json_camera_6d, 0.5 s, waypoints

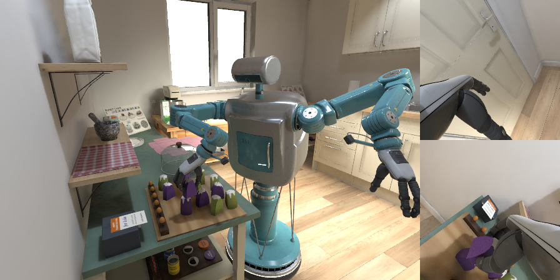R -81 177 829, -7 86 50, -93 13 -35, 41, tips 15 18 124, 24 75 125, 6 74 125. L 498 165 593, 3 95 30, -4 -30 95, 96, tips 15 12 123, 21 -106 124, 4 -106 125. Base. Camera 556, -2 -95 -30
{"right": {"position": [-0.081, 0.177, 0.829], "rotation": [0.366, 0.487, -0.793, -0.928, 0.130, -0.348], "gripper": 0.041, "thumb": [0.015, 0.018, 0.124], "index": [0.024, 0.075, 0.125], "middle": [0.006, 0.074, 0.125]}, "left": {"position": [0.498, 0.165, 0.593], "rotation": [-0.999, 0.037, -0.035, -0.044, -0.297, 0.954], "gripper": 0.096, "thumb": [0.015, 0.012, 0.123], "index": [0.021, -0.106, 0.124], "middle": [0.004, -0.106, 0.125]}, "base": [0.000, 0.000, 0.000]}

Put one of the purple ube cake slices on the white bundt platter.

{"right": {"position": [-0.176, 0.130, 0.934], "rotation": [0.364, 0.495, -0.789, -0.929, 0.131, -0.347], "gripper": 0.026, "thumb": [0.016, 0.027, 0.123], "index": [0.023, 0.070, 0.124], "middle": [0.006, 0.070, 0.124]}, "left": {"position": [0.498, 0.165, 0.593], "rotation": [-0.999, 0.038, -0.034, -0.044, -0.297, 0.954], "gripper": 0.096, "thumb": [0.015, 0.012, 0.123], "index": [0.021, -0.106, 0.124], "middle": [0.004, -0.106, 0.125]}, "base": [-0.001, -0.001, 0.000]}
